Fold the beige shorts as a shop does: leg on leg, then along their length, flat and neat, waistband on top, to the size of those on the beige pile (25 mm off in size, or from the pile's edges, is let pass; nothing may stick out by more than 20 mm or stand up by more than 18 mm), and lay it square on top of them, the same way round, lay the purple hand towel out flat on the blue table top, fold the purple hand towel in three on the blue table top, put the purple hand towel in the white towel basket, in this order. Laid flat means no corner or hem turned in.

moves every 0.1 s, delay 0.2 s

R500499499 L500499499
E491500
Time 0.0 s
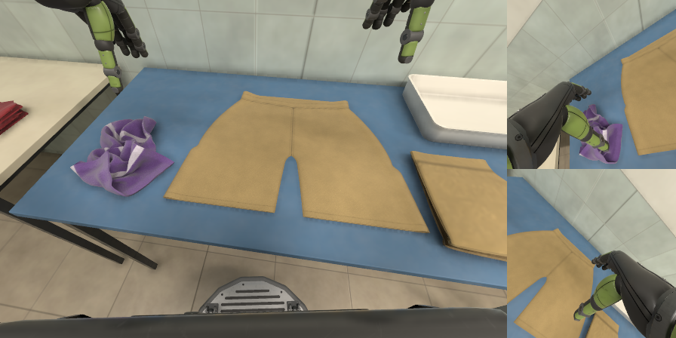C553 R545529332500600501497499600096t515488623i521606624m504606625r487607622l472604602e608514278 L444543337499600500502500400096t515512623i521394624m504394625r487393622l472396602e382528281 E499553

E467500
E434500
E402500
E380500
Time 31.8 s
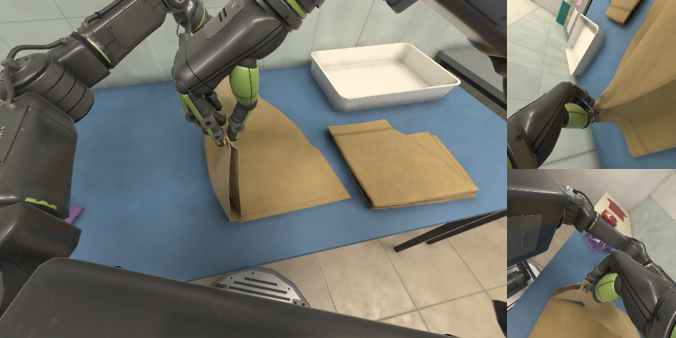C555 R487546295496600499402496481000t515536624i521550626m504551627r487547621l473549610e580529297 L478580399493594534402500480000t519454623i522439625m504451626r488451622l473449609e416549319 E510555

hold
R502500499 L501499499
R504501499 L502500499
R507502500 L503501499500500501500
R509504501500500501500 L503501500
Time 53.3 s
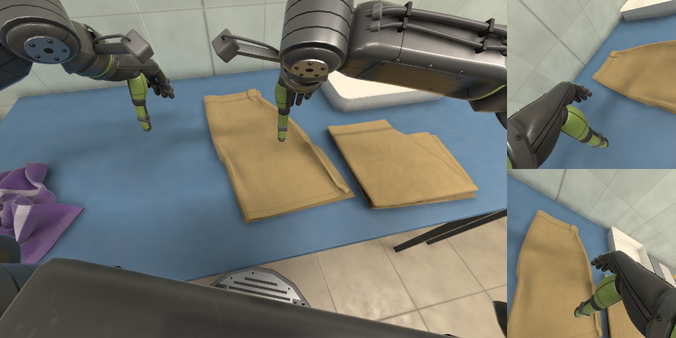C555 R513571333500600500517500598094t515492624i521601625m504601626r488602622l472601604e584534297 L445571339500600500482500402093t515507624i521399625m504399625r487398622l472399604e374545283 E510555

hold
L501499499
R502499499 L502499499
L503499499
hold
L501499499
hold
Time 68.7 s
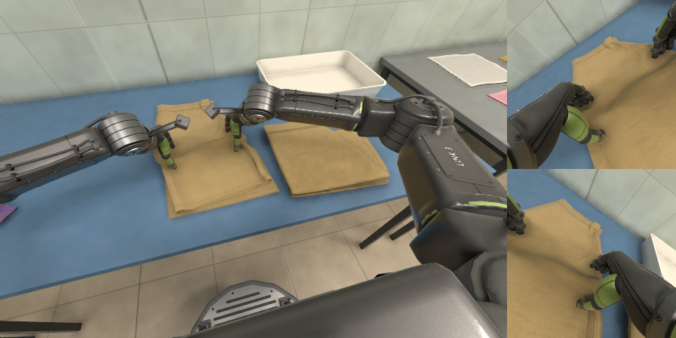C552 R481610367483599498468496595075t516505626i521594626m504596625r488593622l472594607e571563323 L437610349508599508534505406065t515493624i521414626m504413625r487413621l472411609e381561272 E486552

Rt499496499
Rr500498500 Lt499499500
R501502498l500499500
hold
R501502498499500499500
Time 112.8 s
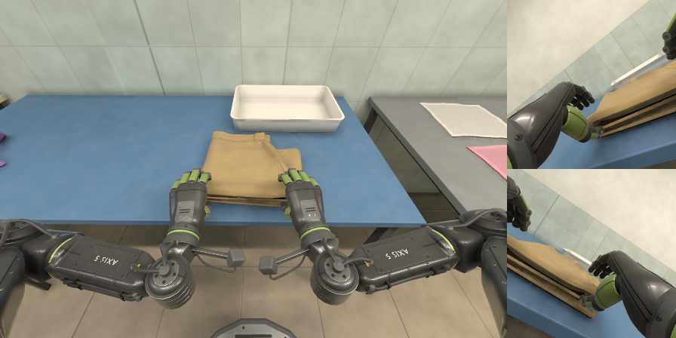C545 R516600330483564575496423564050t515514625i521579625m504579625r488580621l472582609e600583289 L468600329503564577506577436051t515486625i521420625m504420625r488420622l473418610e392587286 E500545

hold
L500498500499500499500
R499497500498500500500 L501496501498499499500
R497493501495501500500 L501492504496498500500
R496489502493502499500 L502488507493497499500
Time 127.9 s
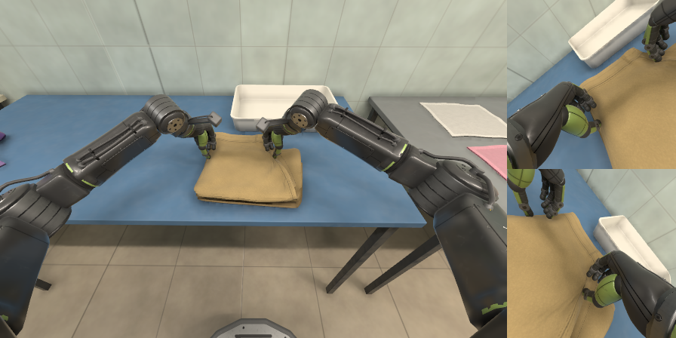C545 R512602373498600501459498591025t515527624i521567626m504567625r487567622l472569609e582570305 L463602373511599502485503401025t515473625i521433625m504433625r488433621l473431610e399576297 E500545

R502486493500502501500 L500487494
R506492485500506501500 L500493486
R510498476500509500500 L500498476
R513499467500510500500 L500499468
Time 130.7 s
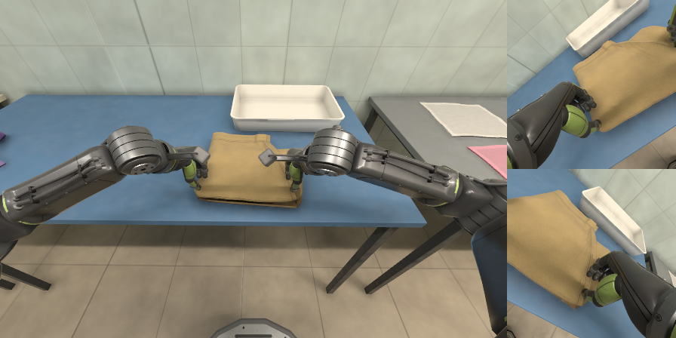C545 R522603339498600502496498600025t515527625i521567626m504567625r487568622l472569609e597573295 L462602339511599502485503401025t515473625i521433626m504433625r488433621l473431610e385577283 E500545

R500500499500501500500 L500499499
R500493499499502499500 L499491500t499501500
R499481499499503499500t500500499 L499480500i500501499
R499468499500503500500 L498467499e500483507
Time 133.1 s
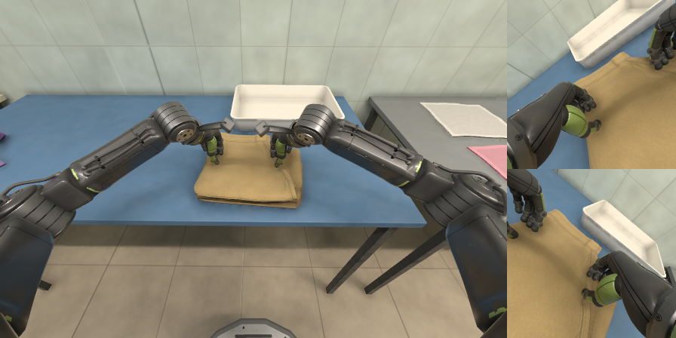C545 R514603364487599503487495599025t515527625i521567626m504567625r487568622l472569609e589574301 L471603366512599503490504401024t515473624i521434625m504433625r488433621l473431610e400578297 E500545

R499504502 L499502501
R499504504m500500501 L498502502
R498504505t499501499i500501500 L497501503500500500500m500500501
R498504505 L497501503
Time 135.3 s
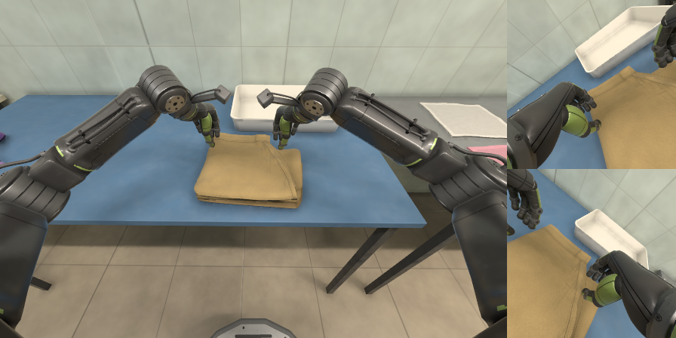C545 R515587365488599503487496599025t515527624i521567626m504567626r487567622l472569609e588566303 L469587367512599503490504401025t515473625i521434626m504433625r488433621l473431610e401569300 E500545

L500499499
hold
hold
R503497496t500489500i500511500m500511500r500511500l500511500 L499496495t500511499i500489499m500489500r500489500l500489500
R505493491500501499500 L498492490500499501500i500489499
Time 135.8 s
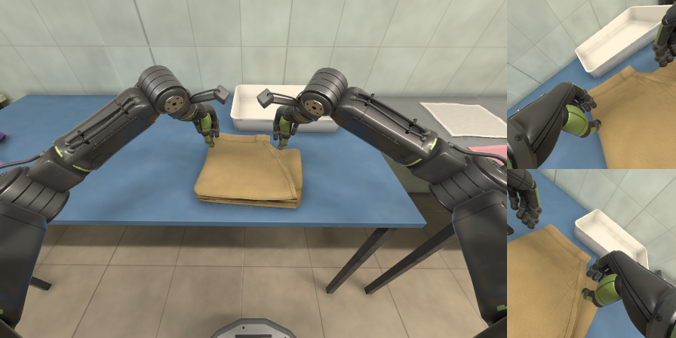C545 R515587365488599503487496599025t515527624i521567626m504567626r487567622l472569609e588566303 L469587367512599503490504401025t515473625i521434626m504433625r488433621l473431610e401569300 E500545

R509486483500502498500 L496486483i500491500
R512481477499503498500t500496500 L495481476499498502500
R515478473499503497500 L494478472499498503500
R516477471499503497500 L494477470499498503500
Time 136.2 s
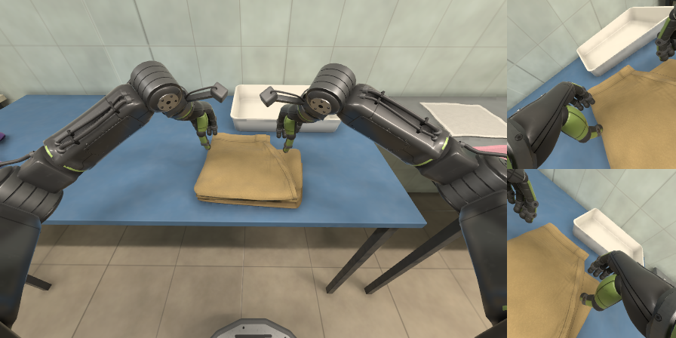C545 R519582359490599503490496599046t515517624i521578626m504578626r487578622l472580610e591563301 L467582360510599503492504400046t515484624i521422625m504422625r488422621l472420610e399567299 E500545

R516477471499504497500 L493477469499498503500
R516477471499504496500 L493477469498498504500
R516477470498503496500e509482495 L493477470498498504500e494479498
R516477471498503497500e512477492 L493477470499498503500e490472495
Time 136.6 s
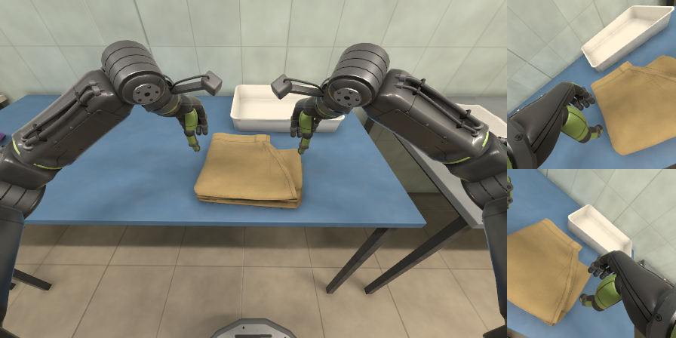C545 R526573346495600502495497600047t515516624i521578626m504578626r487578622l472580609e596558299 L464572347505600502495502400047t515484624i521422625m504422625r488422621l472420610e396562298 E500545

R514479474499503497500e513472489 L494479473499498502500e490471494
R512482478499503497500e512470488 L495482477499498502500e493474494
R508488485e508478491 L496488484499499502500e495481494
R505492491499501499500e505487494 L498492490e497487496
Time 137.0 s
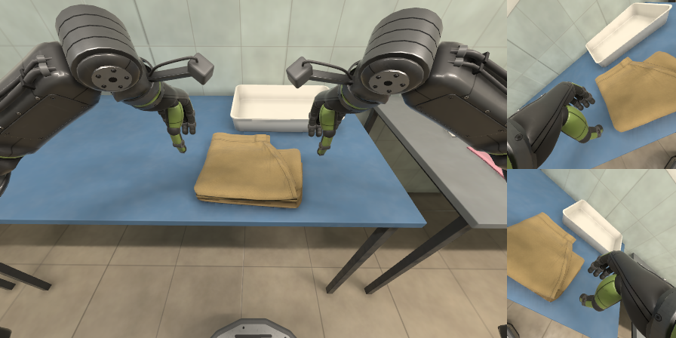C545 R532564335499600501500499600047t515516624i521578626m504578626r487578622l472580609e602546294 L461563336501600501499501400047t515484624i521422625m504422625r488422621l472420610e392550295 E500545

hold
R500499498
L500499499
hold
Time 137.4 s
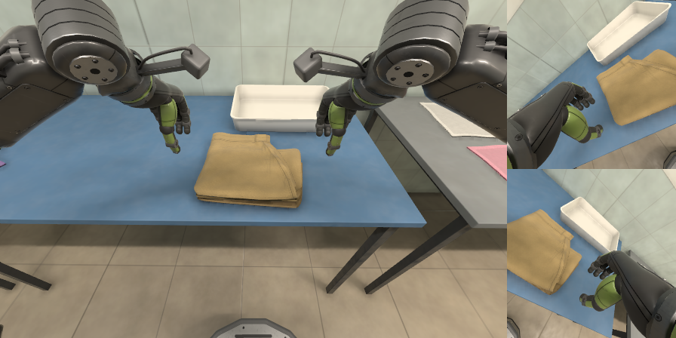C545 R534562333500600500501500600047t515516624i521578626m504578626r487578622l472580609e603543293 L460562334500600500499500400047t515484624i521422625m504422625r488422621l472420610e391546294 E500545

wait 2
B500501500
B500504500
B501509500
B502515500
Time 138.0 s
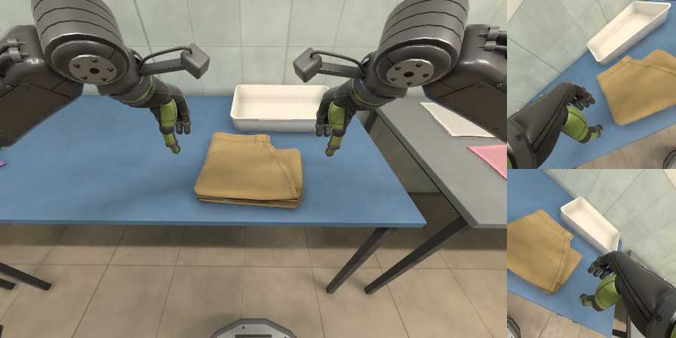C545 R534562333500600500501500600047t515516624i521578626m504578626r487578622l472580609e602543293 L460562333500600500499500400047t515484624i521422625m504422625r488422621l472420610e390546294 E500545

B502520500
B502524499
B503529499
B504533500
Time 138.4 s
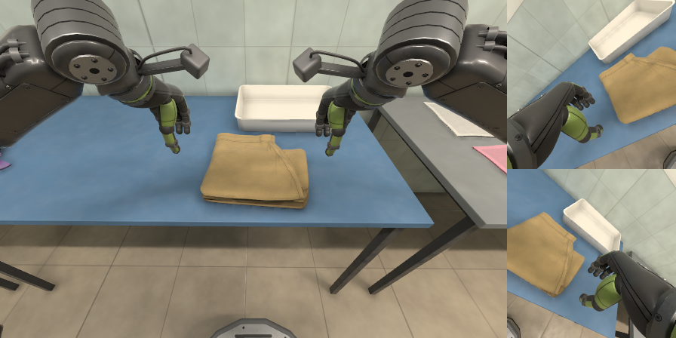C545 R533562333500600500501500600047t515516624i521578626m504578626r487578622l472580609e601543293 L460562333500600500499500400047t515484624i521422625m504422625r488422621l472420610e389547294 E500545

B504537500
B504541499
B505545499
B506549500
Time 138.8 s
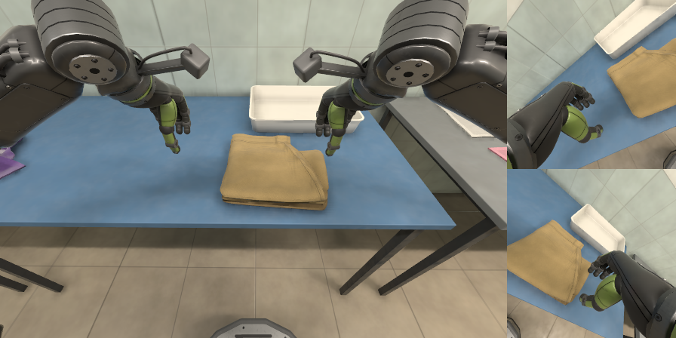C545 R534562333500600500501500600047t515516624i521578626m504578626r487578622l472580609e600543293 L460562333500600500499500400047t515484624i521422625m504422625r488422621l472420610e388546294 E500545

B506553500
B506556499
B506559499
B506561499
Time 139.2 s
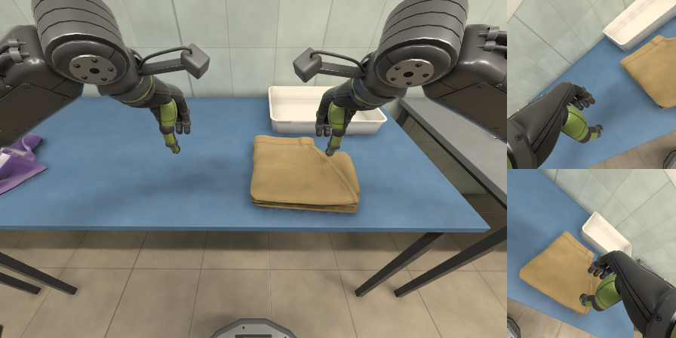C545 R534562333500600500501500600047t515516624i521578626m504578626r487578622l472580609e599543293 L460562333500600500499500400047t515484624i521422625m504422625r488422621l472420610e387546294 E500545

B506563499
B507566499
B507568499
B508569499
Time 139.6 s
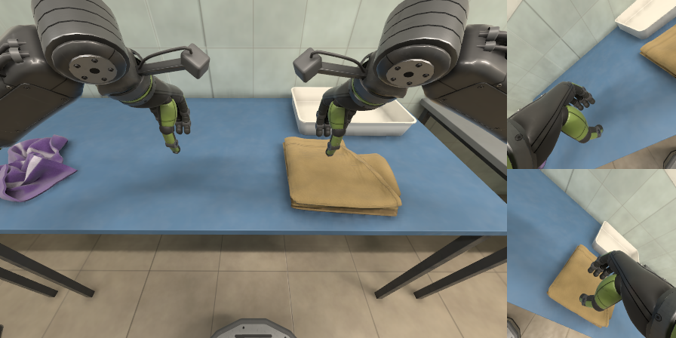C545 R534562333500600500501500600047t515516624i521578626m504578626r487578622l472580609e599543293 L460562333500600500499500400047t515484624i521422625m504422625r488422621l472420610e387546295 E500545

B508571499
B507572499
B507571499
B508570499
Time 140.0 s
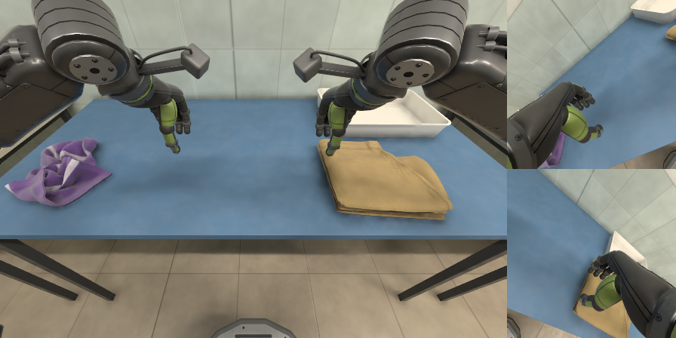C545 R534562333500600500501500600047t515516624i521578626m504578626r487578622l472580609e599543293 L460562333500600500499500400047t515484624i521422625m504422625r488422621l472420610e386546294 E500545

B508571499
B507571499
R500499499 B507569499
B507568499
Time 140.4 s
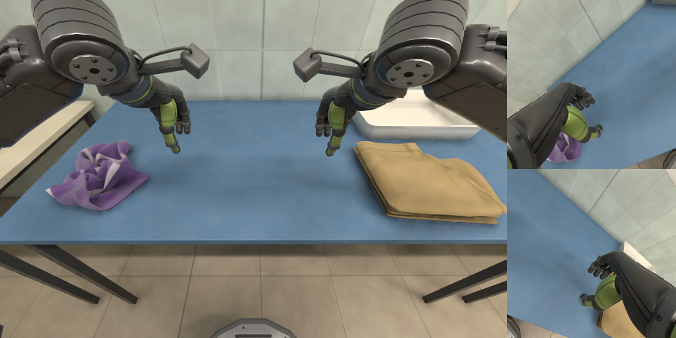C545 R534562333500600500501500600047t515516624i521578626m504578626r487578622l472580609e599543293 L460562333500600500499500400047t515484624i521422625m504422625r488422621l472420610e387546294 E500545

B507567499
B507564499
B507562500
B506559500
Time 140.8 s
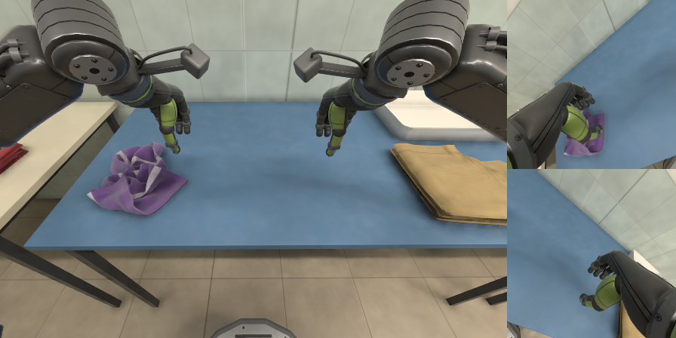C545 R534562333500600500501500600047t515516624i521578626m504578626r487578622l472580609e600543293 L460562333500600500499500400047t515484624i521422625m504422625r488422621l472420610e388546295 E500545

B506557499
B506553499
B505550499
B504547499
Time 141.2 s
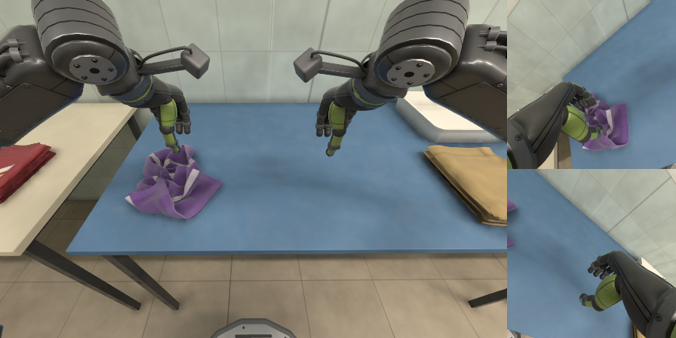C545 R534562333500600500501500600047t515516624i521578626m504578626r487578622l472580609e601543293 L460562333500600500499500400047t515484624i521422625m504422625r488422621l472420610e388546294 E500545

B504543499
B504539500
B504535500
B504530500
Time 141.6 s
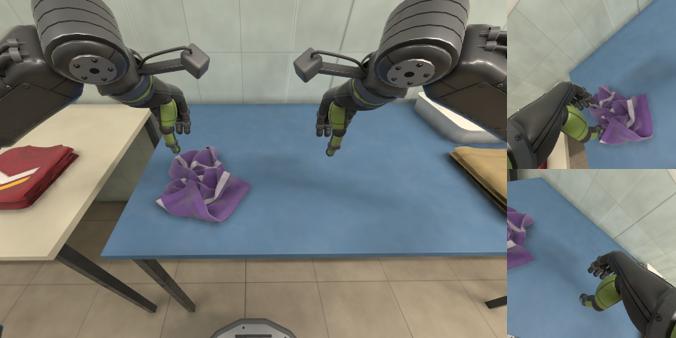C545 R534562333500600500501500600047t515516624i521578626m504578626r487578622l472580609e602543293 L460562333500600500499500400047t515484624i521422625m504422625r488422621l472420610e389546294 E500545

B503526499
B502521500
B502516500
B501511500
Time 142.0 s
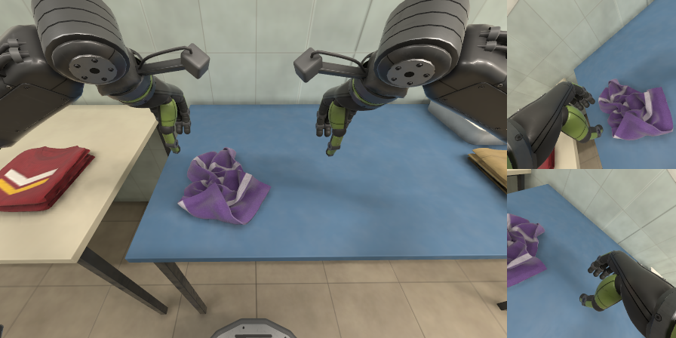C545 R534562333500600500501500600047t515516624i521578626m504578626r487578622l472580609e603543293 L460562333500600500499500400047t515484624i521422625m504422625r488422621l472420610e390546294 E500545

B500506500
hold
hold
hold
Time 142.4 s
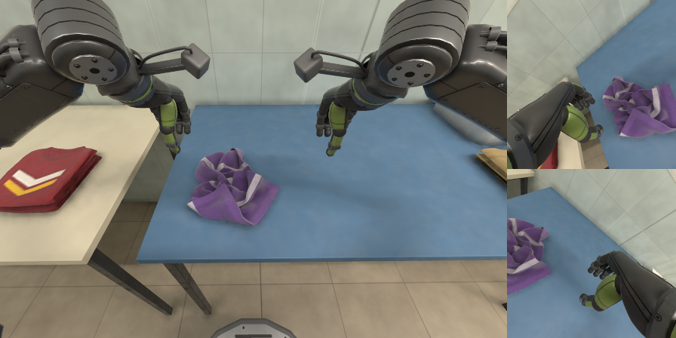C545 R534562333500600500501500600047t515516624i521578626m504578626r487578622l472580609e604543293 L460562333500600500499500400047t515484624i521422625m504422625r488422621l472420610e391546294 E500545

hold
hold
L500500499500501500500t500498500i500502500m500502500r500501500l500501500
L502501498500502501500t501494500i500503500m500501500e498495498
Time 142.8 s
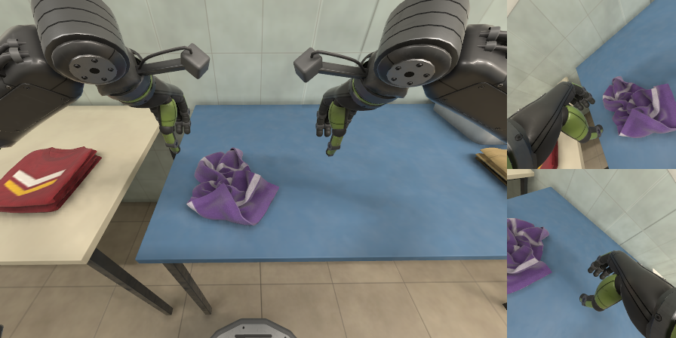C545 R534562333500600500501500600047t515516624i521578626m504578626r487578622l472580609e603543293 L460562333500600500499500400047t515484624i521422625m504422625r488422621l472420610e391546294 E500545

L504503497500504502500t500499500i500501500m500499500e499493498
L505504497500506503500m500501500r500501500e500495499
L507507497500507504500m500501500e502500502
L509509496500509505500e503500503
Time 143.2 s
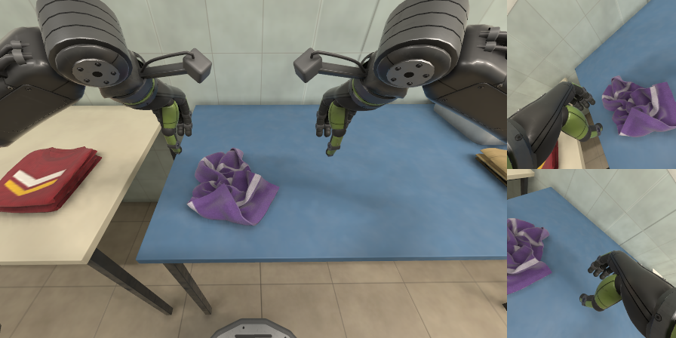C545 R534562333500600500501500600047t515516624i521578626m504578626r487578622l472580609e603543293 L461563333498600500494500400042t515481624i521424625m504422625r488423621l472421610e390545293 E500545

L511512495500512506500e504503504
L512513494500514506500
L512514494499514507500
L512514494499514507500
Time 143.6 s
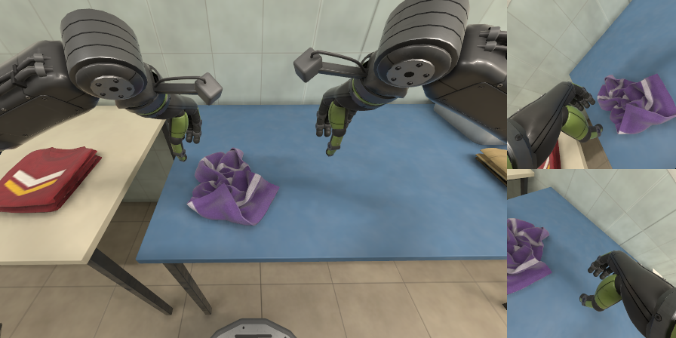C545 R534562333500600500501500600047t515516624i521578626m504578626r487578622l472580609e603543293 L465568332490599501479499402044t515483624i521424625m504424625r488423621l472421610e392546295 E500545

L513514494500514507500
L512514494500514507500
L512514494499514507500
L512514494499514507500
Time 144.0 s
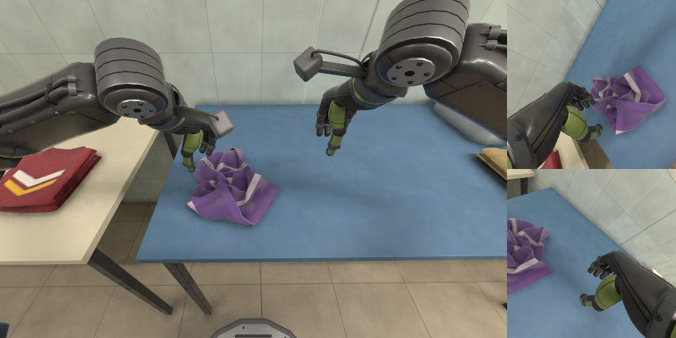C545 R534562333500600500501500600047t515516624i521578626m504578626r487578622l472580609e603543293 L470574329479598503459494409044t515483624i521424625m504424625r488423621l472421610e396547298 E500545

L512514493500514507500
L512513493500514507500
L512514494499514507500
L512514494499514507500
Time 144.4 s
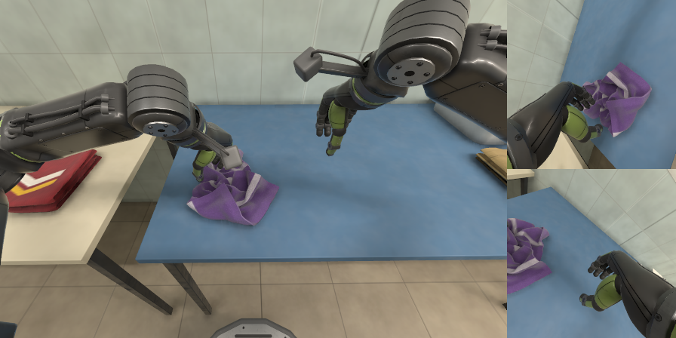C545 R534562333500600500501500600047t515516624i521578626m504578626r487578622l472580609e603543293 L475581327470595508441488420044t515483624i521424625m504424625r488423621l472421610e400549301 E500545

L512514494500514507500
L512514493500514507500
L511513494499513506500
L510512495499511505500
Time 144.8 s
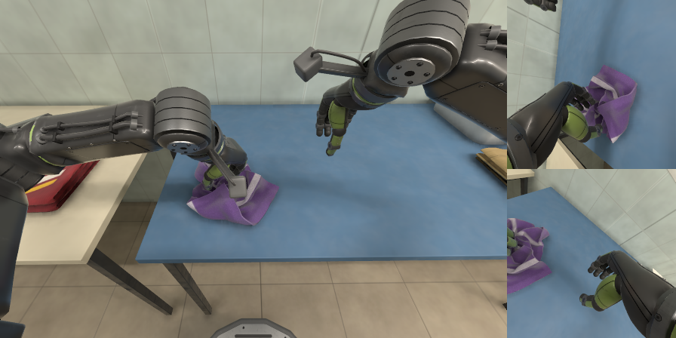C545 R534562333500600500501500600047t515516624i521578626m504578626r487578622l472580609e603543293 L480587325461591515427480435044t515483624i521424625m504424625r488423621l472421610e405551304 E500545

L508511495500510505500
L506508495500509504500
L505506496500507503500
L504505497500505503500
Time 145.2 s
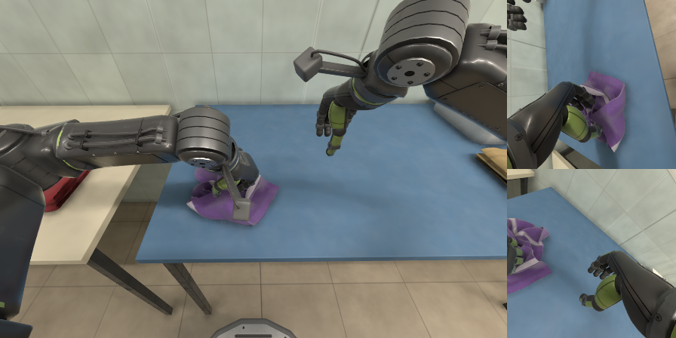C545 R534562333500600500501500600047t515516624i521578626m504578626r487578622l472580609e603543293 L484592323457588521419472448044t515483624i521424625m504424625r488423621l472421610e409553306 E500545

L503503498500504502500
hold
L500500499
L500500499500500500500
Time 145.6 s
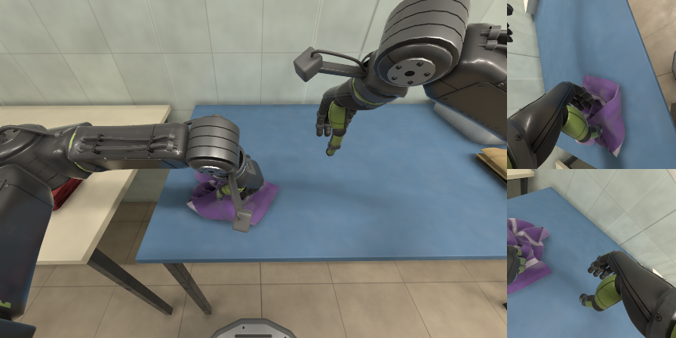C545 R534562333500600500501500600047t515516624i521578626m504578626r487578622l472580609e603543293 L485595323455586524417469454044t515483624i521424625m504424625r488423621l472421610e411553307 E500545

hold
L499499499
hold
hold
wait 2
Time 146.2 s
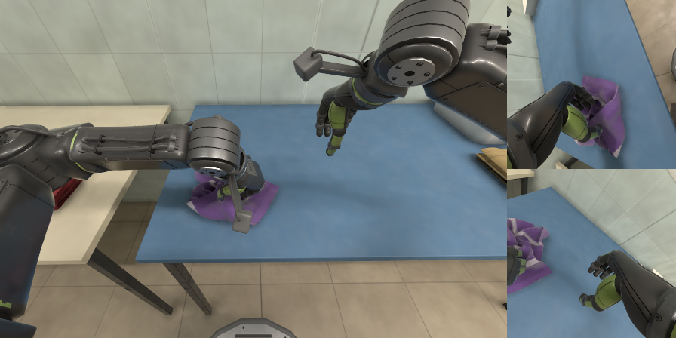C545 R534562333500600500501500600047t515516624i521578626m504578626r487578622l472580609e603543293 L485595322455586524417469454044t515483624i521424625m504424625r488423621l472421610e411553307 E500545

L499499499
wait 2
L497504500
L494510502
L491514502e492505496
L491516502
L492514502
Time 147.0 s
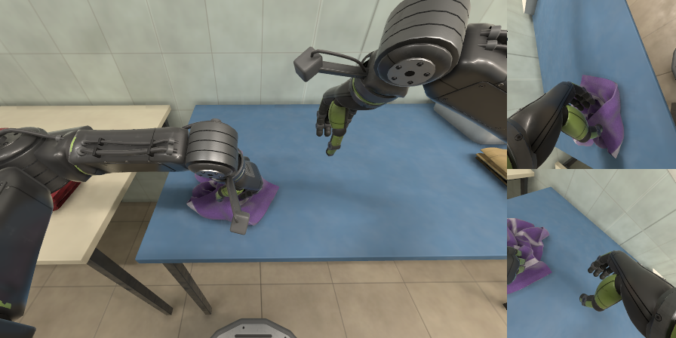C545 R534562333500600500501500600047t515516624i521578626m504578626r487578622l472580609e603543293 L484598323455586524417469454044t515483624i521424625m504424625r488423621l472421610e408555306 E500545

L494509501
L497505500
L499501500
hold
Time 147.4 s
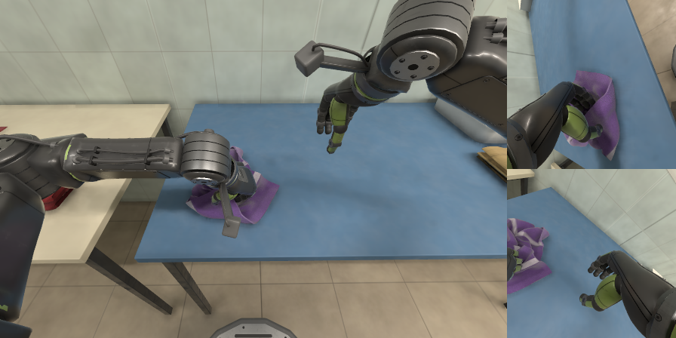C545 R534560333500600500501500600047t515516624i521578626m504578626r487578622l472580609e603542293 L481602324455586524417469454044t515483624i521424625m504424625r488423621l472421610e406557304 E500545

hold
Lt500496500i500505500m500505500r500505500l500503500
hold
Lt500496500i500505500m500505500r500505500l500503500
Lt500497500i500505500m500505500r500505500l500503500
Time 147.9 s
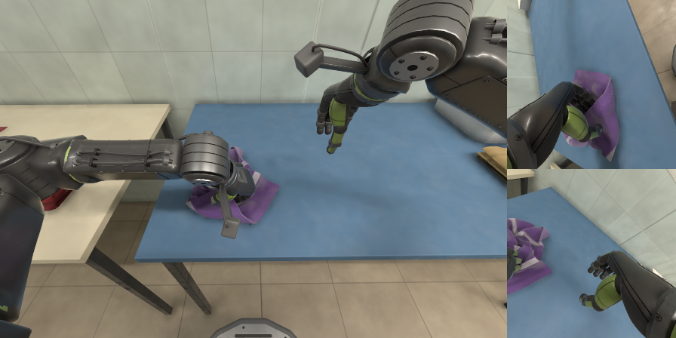C545 R534561333500600500501500600047t515516624i521578626m504578626r487578622l472580609e603542293 L481602324455586524417469454037t515480624i521428625m504427625r488427621l472423610e406557304 E500545

Lt500497500i500505500m500505500r500504500l500503500
Lt500497500i500505500m500505500r500505500l500503500
Lt500497500i500505500m500505500r500504500l500504500
Lt500497500i500505500m500505500r500504500l500504500
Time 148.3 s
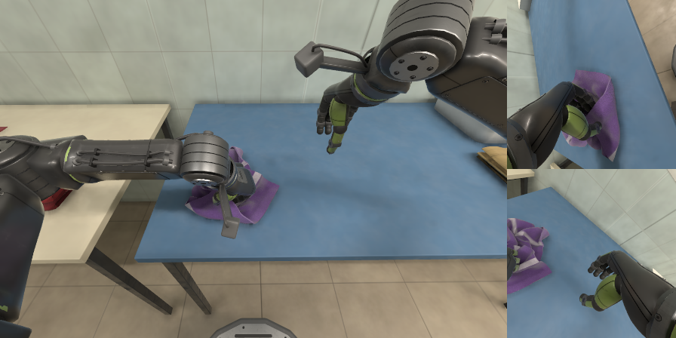C545 R534561333500600500501500600047t515516624i521578626m504578626r487578622l472580609e603542293 L481602324455586524417469454028t515477624i521433626m504433625r488432621l472427610e406557304 E500545

Lt500497500i500506500m500505500r500504500l500505500
Lt500502500i500506500m500505500r500504500l500505500
Li500506500m500505500r500504500l500506500
Li500506500m500505500r500505500l500506500
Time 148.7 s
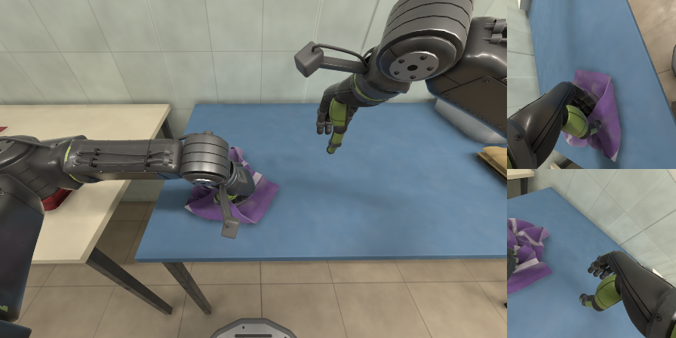C545 R534561333500600500501500600047t515516624i521578626m504578626r487578622l472580609e603542293 L481602324455586524417469454019t515474624i521440626m504439625r488437621l472432610e406557304 E500545

Li500506500m500505500r500505500l500506500
Li500506499m500505500r500505500l500506500
Li500507499m500505500r500505500l500507499
Li500506499m500505500r500505500l500507499
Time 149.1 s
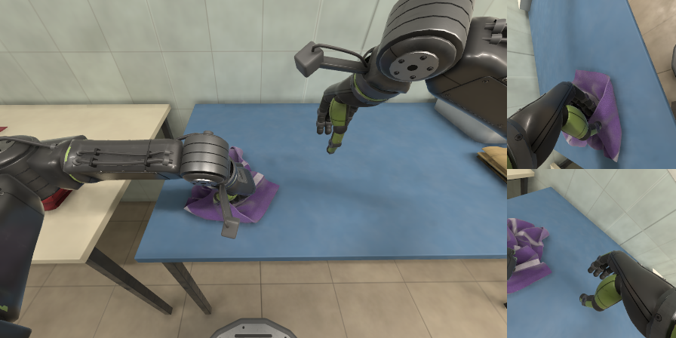C545 R534561333500600500501500600047t515516624i521578626m504578626r487578622l472580609e603542293 L481602324455586524417469454015t515477624i521447626m504446625r488443621l472440610e406557304 E500545

Lm500505500r500505500l501506500
Lt500497500i500501500m500501500r500507500l501506500
Lt501486498i499505498m500502498r500505500l500505500
Lt500493501i500501500m500503500l500503500
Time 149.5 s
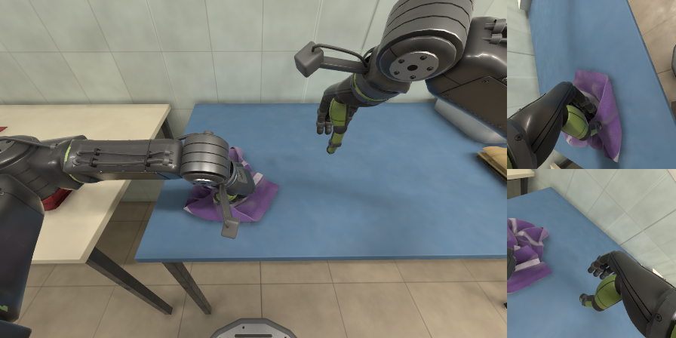C545 R534561333500600500501500600047t515516624i521578626m504578626r487578622l472580609e603542293 L481602324455586524417469454010t515477624i521453625m504451626r488450622l472448609e406557304 E500545

Lt500493500
Lt500490498i500504498m500501499
Lt502474490i498513494m501506496
Lt505462481i497521489m501509494
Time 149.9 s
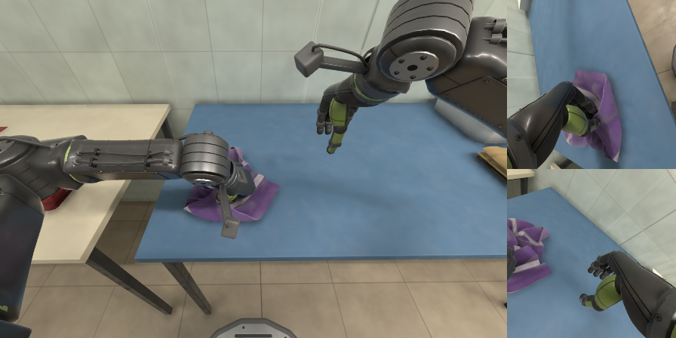C545 R534561333500600500501500600047t515516624i521578626m504578626r487578622l472580609e603542293 L481602324455586524417469454001t515469624i521453625m504453625r488453622l472451609e406557304 E500545

Lt505461480i496522488m501510495
hold
Lt506463480
Lt506462480m502509495
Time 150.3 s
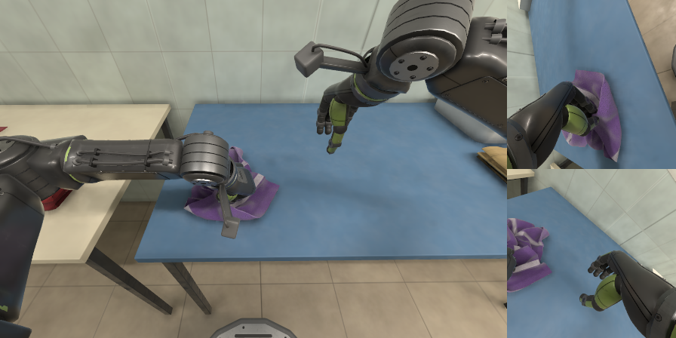C545 R534561333500600500501500600047t515516624i521578626m504578626r487578622l472580609e603542293 L481602324455586524417469454000t515464623i521453625m503456624r488453622l472451609e406557304 E500545

hold
hold
hold
hold
hold
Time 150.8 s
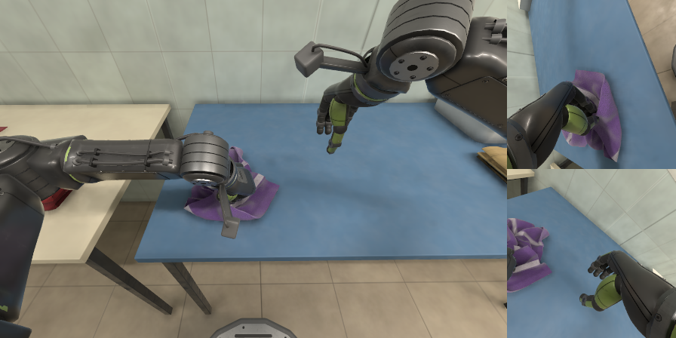C545 R534561333500600500501500600047t515516624i521578626m504578626r487578622l472580609e603542293 L481602324455586524417469454000t515464623i522452625m504455624r488453622l472451609e406557304 E500545

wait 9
R499500499500499500500 L499498499500499499500
R499502499500498501500 L499495499500498498500
R498505500500496501500 L498491499499496496500
R496508501500494502500 L497487498498494494500
R495512501500491503500 L496484498498492492500
R494515501500489503500 L495481499497490490500
